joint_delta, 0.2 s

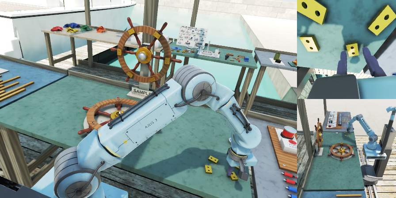R joints 49 48 -6 89 -7 50 -96, 416 -456 27, 0 0 -100, 43 -90 0, 37. Torso joints 526. Base. Camera -251 -288 651, 84 26 -48, 34 -94 8

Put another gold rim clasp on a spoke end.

R506509506502506485496500 B500500500
